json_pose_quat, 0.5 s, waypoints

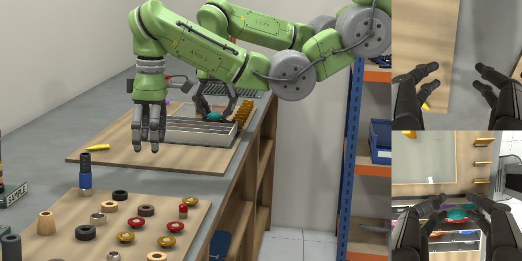R 424 -94 859, -3 -6 -100, -99 11 3, 32, tips 18 -24 146, 18 24 147, -18 25 147, -18 -25 147. L 543 236 870, 0 0 -100, 0 100 0, 63, tips 18 40 146, 18 -40 146, -18 -39 146, -18 39 146. Base. Camera 320 1562 1262, 9 -96 -26, -99 -10 3
{"right": {"position": [0.424, -0.094, 0.859], "rotation": [0.032, 0.667, -0.744, 0.011], "gripper": 0.032, "thumb": [0.018, -0.024, 0.146], "index": [0.018, 0.024, 0.147], "middle": [-0.018, 0.025, 0.147], "ring": [-0.018, -0.025, 0.147]}, "left": {"position": [0.543, 0.236, 0.870], "rotation": [0.002, 0.001, 1.000, -0.001], "gripper": 0.063, "thumb": [0.018, 0.040, 0.146], "index": [0.018, -0.040, 0.146], "middle": [-0.018, -0.039, 0.146], "ring": [-0.018, 0.039, 0.146]}, "base": [0.000, 0.000, 0.000]}

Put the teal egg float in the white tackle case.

{"right": {"position": [0.425, -0.094, 0.833], "rotation": [0.032, 0.662, -0.749, 0.011], "thumb": [0.018, -0.025, 0.146], "middle": [-0.018, 0.016, 0.144], "ring": [-0.018, -0.016, 0.145]}, "left": {"position": [0.544, 0.236, 0.870]}}
